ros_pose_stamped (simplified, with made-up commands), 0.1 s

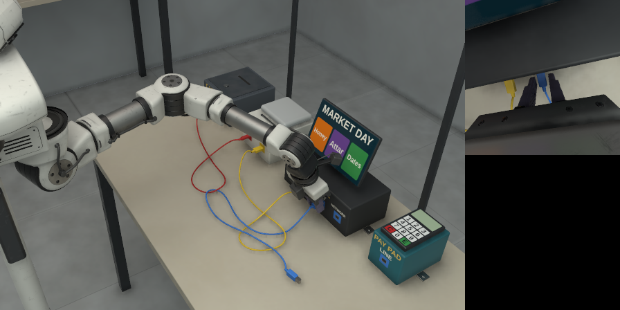R 826 -251 46, 35 0 -94, -1 -100 0, 25. Base. Camera 104 -1010 1006, 41 67 -61, 85 -53 0
pose: {position: {x: 0.8263, y: -0.2505, z: 0.0465}, orientation: {x: -0.984, y: 0.007, z: -0.180, w: 0.001}}
gripper: {position: 0.0247}
base: {forward: 0.0000, left: 0.0000, turn_left: 0.000}

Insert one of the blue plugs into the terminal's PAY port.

pose: {position: {x: 0.8256, y: -0.2504, z: 0.0475}, orientation: {x: -0.984, y: 0.007, z: -0.179, w: 0.001}}
gripper: {position: 0.0299}
base: {forward: -0.0001, left: 0.0000, turn_left: 0.000}
